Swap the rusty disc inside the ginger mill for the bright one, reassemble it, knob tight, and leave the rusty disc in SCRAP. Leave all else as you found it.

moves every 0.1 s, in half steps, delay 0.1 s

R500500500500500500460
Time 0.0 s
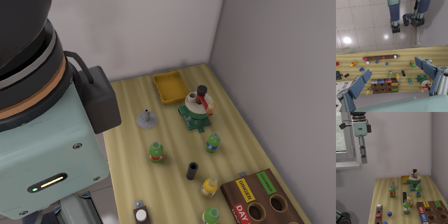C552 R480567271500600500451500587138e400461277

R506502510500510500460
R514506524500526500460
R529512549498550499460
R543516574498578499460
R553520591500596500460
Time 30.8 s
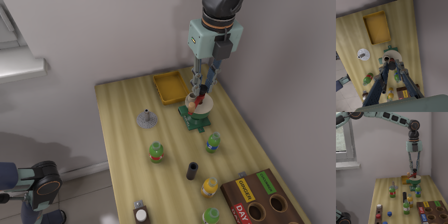C552 R527606354500600500590500543024e453508315

R504494498497406501500
R504492498497418501500
R504492498498436499500
R504492498498464499500
hold
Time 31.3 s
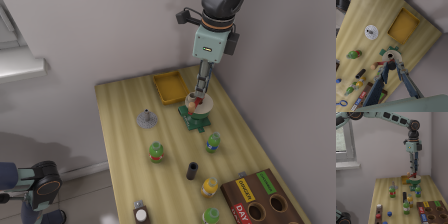C552 R527606354500600501532499595024e455508311

hold
R502502501500500500500
hold
hold
R500484500
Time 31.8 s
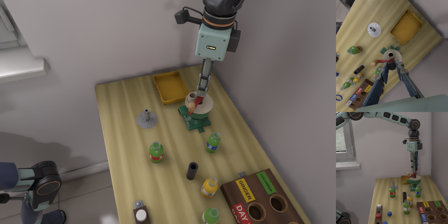C552 R527605354500600500527500596024e455509311

R498468499500504500500
R484460491500516500500
R468464479500532500500
R442478461500558500500
R422492447502580501500e444414472
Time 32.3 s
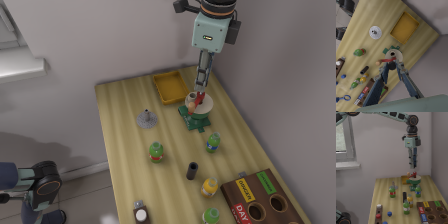C552 R524598352501600500539500592024e451501309

R409508438502592501500e439420474
R410522436499592502500e440434484
R424552448499576502500
R445580463499556502500
R470604480499532502500
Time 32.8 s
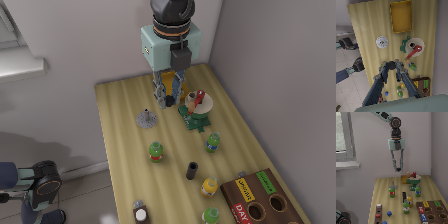C552 R502602336501600500592499539024e436483304

R488612493499514502500
R497610498
R500596500
R500568500
R500544500
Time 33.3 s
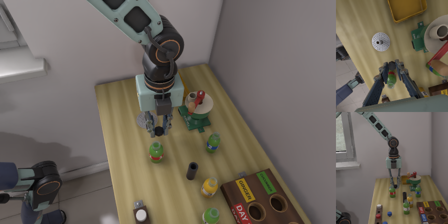C552 R498630334499600499597501524024e445494310

R500528500
R500520500
R500510500
hold
hold
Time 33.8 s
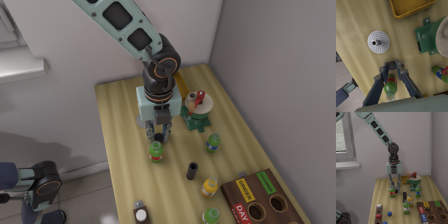C552 R498637334500600500597500524024e448498311

R500510500500500500517
hold
hold
hold
hold
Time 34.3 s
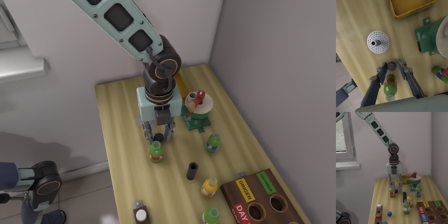C552 R498637334500600500597500524040e448499311

hold
hold
hold
R498488499
R498466499
R500428500
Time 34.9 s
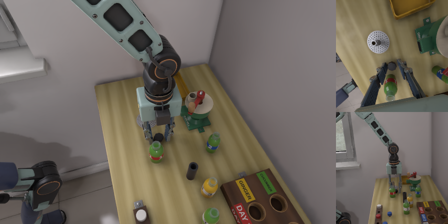C552 R498637334500600500597500524041e448498311

R500402500e461444475
R500388500
R502384501
R515390514
R536404526500498500500
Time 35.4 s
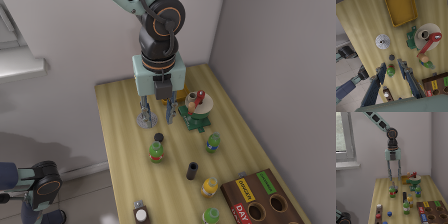C552 R498611334501600500597499524041e437484306

R563436543499496502500
R584466558499494502500
R594490564499494502500
R593502563500494500500
R572522551501496498500
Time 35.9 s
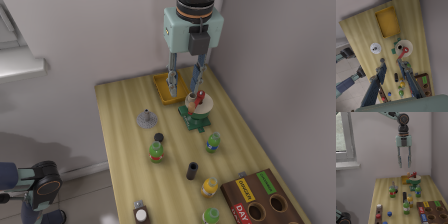C552 R515595346499600499596501528041e443492311

R549542535
R527558518501498498500
R510566506
R502554501
R500532500501500498460
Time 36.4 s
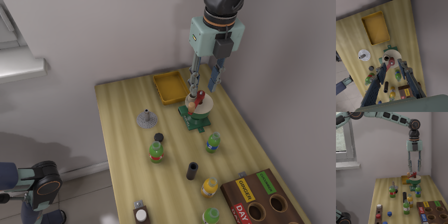C552 R527607354499600499595501530041e453510317

R500514500
hold
hold
hold
hold
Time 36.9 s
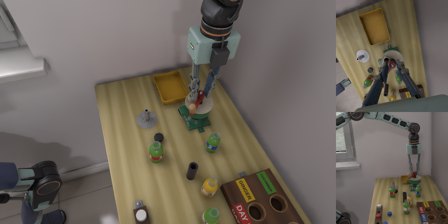C552 R527610354499600499595501530025e453511317

hold
hold
R503490499
R501468498
R497444494
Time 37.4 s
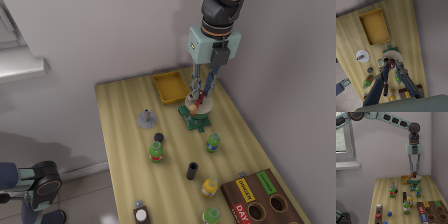C552 R527610354499600499595501530022e453511317

R490434481
R472460453e477436464
R457484426
R443496407
R437498398
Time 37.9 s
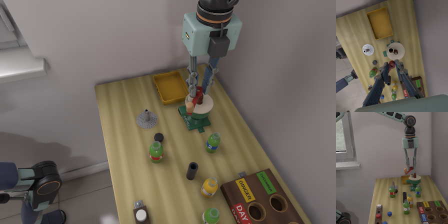C552 R522599344501600500595499530022e447496310

R434500394
R434502394
R436512395
R439526402
R452558419
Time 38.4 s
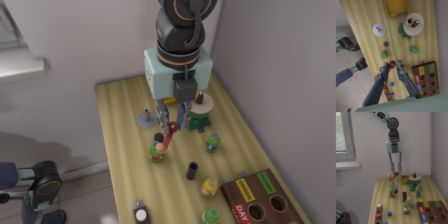C552 R505599316501600500595499530022e435479296

R466588443
R482612471
R493616489
R499602497e554556503
R500578500
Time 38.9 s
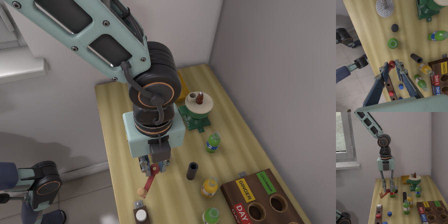C552 R497623303500600500595500530022e442485293

R500550500
R502530501
R501528503
R500530500
R500526500
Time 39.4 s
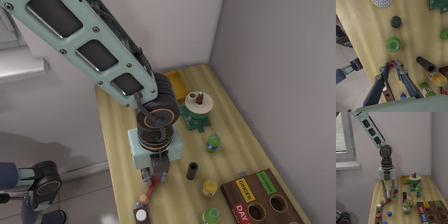C552 R497635303499600497595502530022e449493296

hold
hold
hold
R500520500509498496516
hold
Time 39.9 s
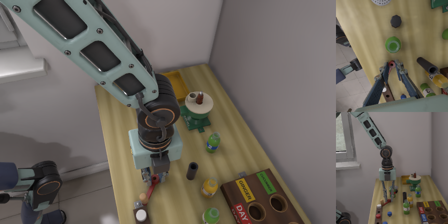C552 R497636303499600496596502530022e449494296

hold
R498518499
hold
hold
hold
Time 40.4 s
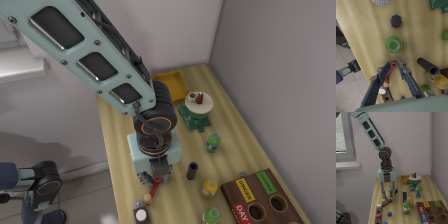C552 R497637303501600500595500530035e450494294

R497488501
R497462501
R502422501
R502392501
R501380505499498502500
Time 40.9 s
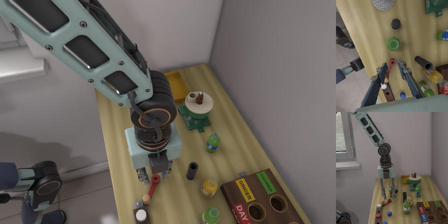C552 R497629303501600500595499530037e445488293

R505380515499494502503
R521400543499480502500
R534428573499466502500
R547464599499456502500e525522521
R556488611500450500500
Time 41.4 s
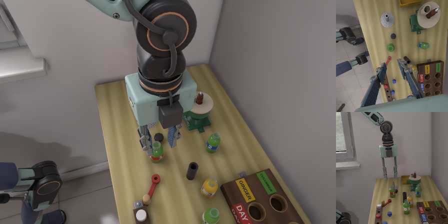C552 R501601312500600500590500543041e433478293

R559500618500446500500
R556502618500446500500
R555502616500446500500
R551504606501450498500
R542520587503460499500
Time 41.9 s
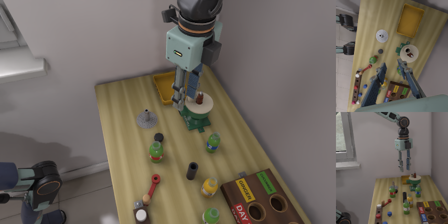C552 R514600339500600499563501578041e446492304

R530540557501474498500
R516560528501488498500
R506570510501496498500
R500558500
R500536500501500498460
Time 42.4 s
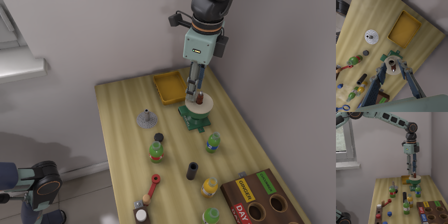C552 R522611356499600499540501592041e454508313

R501514498
hold
hold
hold
hold
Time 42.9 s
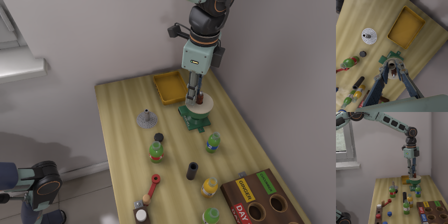C552 R522616356500600500540500592023e454510313

hold
hold
R499480502
R499458502
R500438500
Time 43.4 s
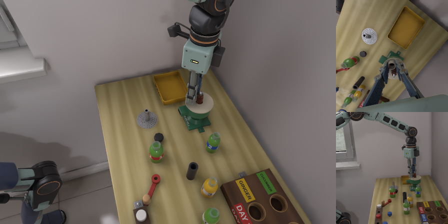C552 R522616356500600500540500592022e454509313

R498430499
R490430494
R476438490
R445462475
R415484462500498500500e450420459
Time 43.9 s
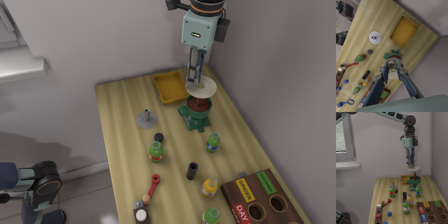C552 R519598355501600500540500592022e449499311

R395496453e440418456
R387500448501496503500
R382502448
R384508449498498503500
R393530454498498503500
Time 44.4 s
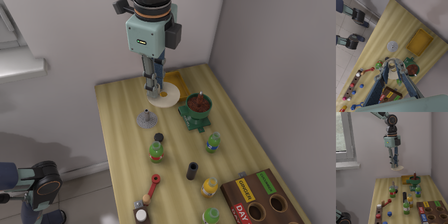C552 R492596343501600501538499593022e431477300

R407560457
R438590471499498502500
R467612485
R487620495
R497610498
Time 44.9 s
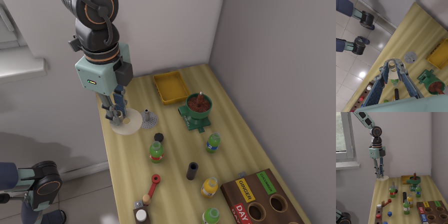C552 R472611333500600500536500593022e428475300

R500580500
R500552500
R500532500
R500524500
R500512500
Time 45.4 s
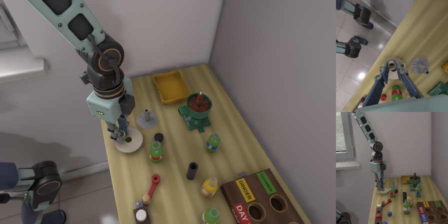C552 R471634333500600500536500593022e439487307

hold
hold
R500510500500500500515
hold
hold
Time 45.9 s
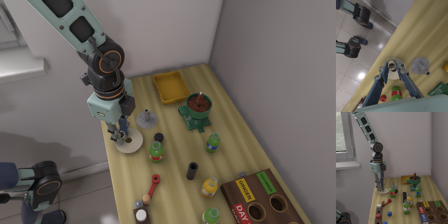C552 R471635333500600500536500593028e440487307

hold
hold
hold
R500488500
R500464500
R500426500e465454465
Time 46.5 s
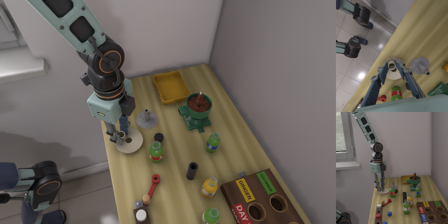C552 R471634333500600500536500593036e439486307

R500396500
R508382502500496500500
R520384509500492500495
R552406519499482502500
R581438528499472502500
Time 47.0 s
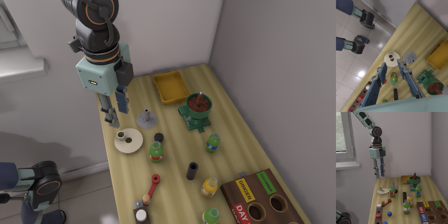C552 R473608334501600500533500594035e426473298

R605472538499462502500
R617490541499458502500
R619500542500458500500
R618502543501458498500
R616502542501458498500
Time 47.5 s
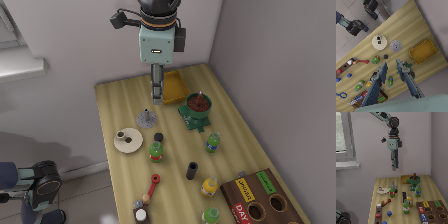C552 R501599344499600500500500600033e440484300

R612504542501460498500e569598524
R588520533501468498500
R560540521499478497500
R531560514
R510570506501496498500
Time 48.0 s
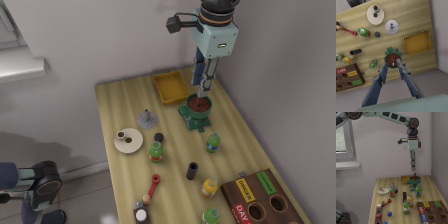C552 R526604353499600500469500595033e456509307

R502556501
R501532498501500498467
R500514500
R500504500
hold
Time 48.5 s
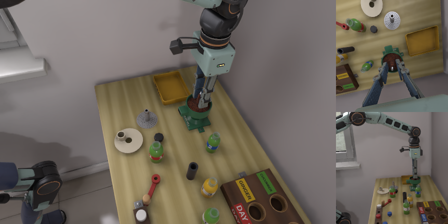C552 R527616354500600500467500595023e459515308

hold
hold
hold
hold
R500482500
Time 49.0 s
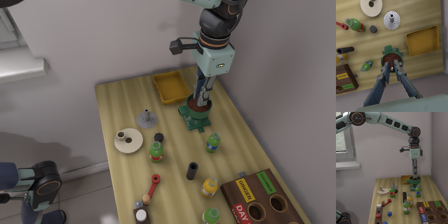C552 R527616354500600500467500595016e459515308

R500462500
R498442499
R498432499
R499428502
R496430507
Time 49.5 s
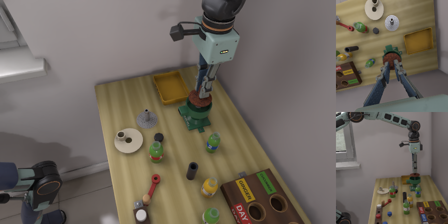C552 R527607354500600500467500595016e457510308

R483448525
R472470548
R457488574
R447498592
R442508596e483504545
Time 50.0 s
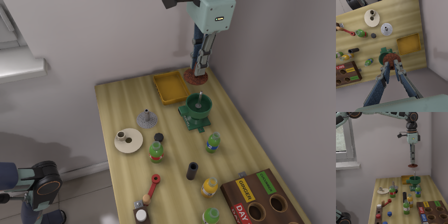C552 R521593364500600500467500595016e452505312

R445520591e486512543
R461548567e493524535
R474578545
R489594519
R497590505
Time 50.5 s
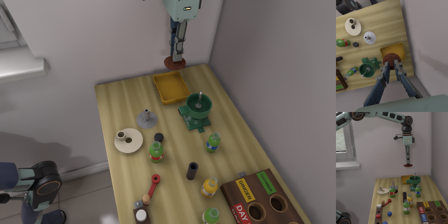C552 R508604384500600499467501595016e449510323

R500568500
R500542500
R500518500501500498500
hold
hold
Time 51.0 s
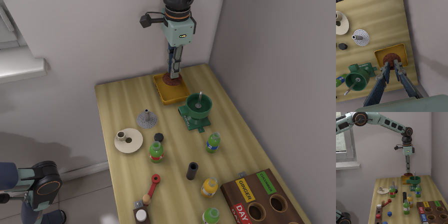C552 R508620385500600500468500595016e452517325

hold
hold
R497520501
R495540501
R495550501
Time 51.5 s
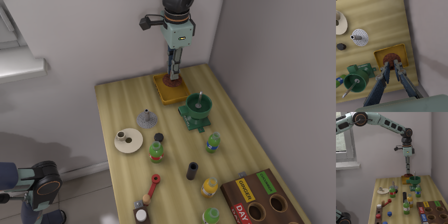C552 R507622385500600500468500595016e452518326

R497544501
R500536500
R500524500
R500512500
hold
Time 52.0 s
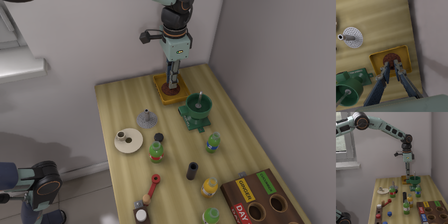C552 R507632385500600500468500595016e453523327

hold
R498506499500500500515
hold
hold
hold
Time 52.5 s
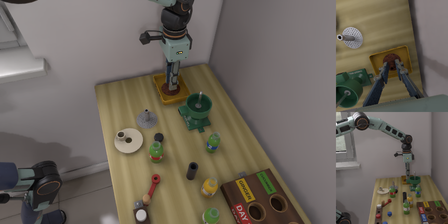C552 R507632385500600500468500595024e453524327

hold
hold
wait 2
R502480501
R502456501
R500424500
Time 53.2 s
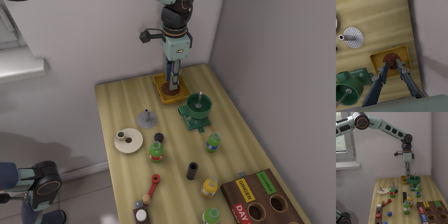C552 R507630385500600500468500595031e453523327

R498400496
R492388486e486434473
R485396470499500502503
R469426442
R452460416
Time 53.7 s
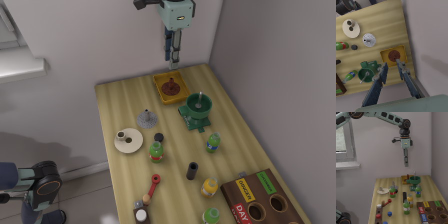C552 R505603380500600500468500595033e449507321

R442486401
R439504398
R447530411
R460554430
R479580460499500502500
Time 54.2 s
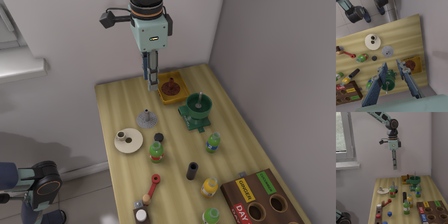C552 R491604356501600500468500595034e439485304

R491592483
R498576496
R499548502
R500522500
hold
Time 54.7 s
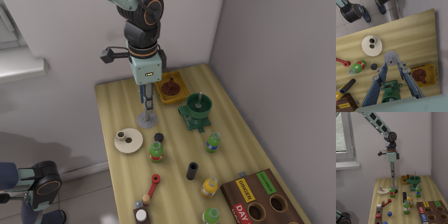C552 R489623352500600500468500595034e444491306

hold
hold
hold
R500512500
R499524497e513514498
R499534497
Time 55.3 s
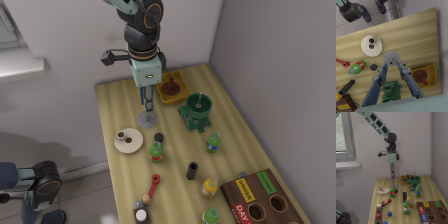C552 R488625352500600500468500595034e445492307

R499536497
R498530499
R500520500
hold
hold
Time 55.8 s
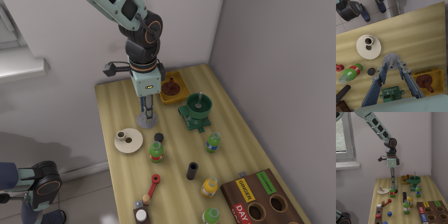C552 R488632351500600500468500595034e448497308

R501500498500500500466
hold
R500500500
hold
hold
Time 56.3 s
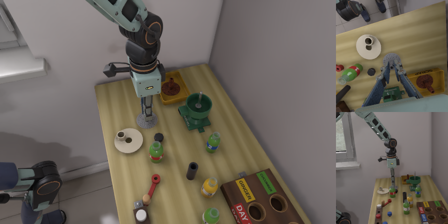C552 R488632351500600500468500595015e448497308

hold
hold
hold
R500482500
R500458500
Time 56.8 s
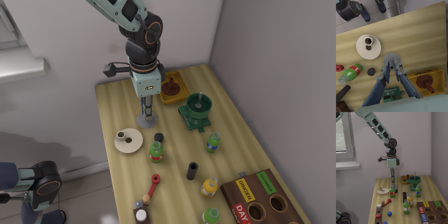C552 R488632351500600500468500595015e448497308

R498426499
R500402500
R503386499
R509384501500498500500
R532396500499490502500
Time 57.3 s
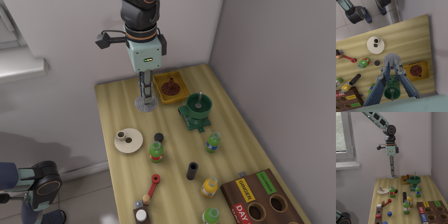C552 R489608351500600500467500595015e440486303

R560418505499482502500
R592454505499472502500
R612480507500466500500e563566502
R619498507501464498500
R611502504501468498500
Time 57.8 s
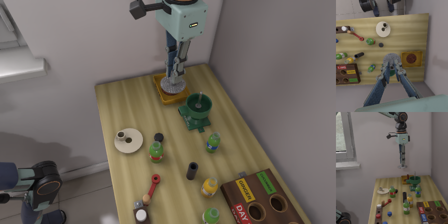C552 R510593353499600500447500585015e445490300

R585506505501474498500
R557514505499482497500
R531522502
R511526502
R502518501501498498500
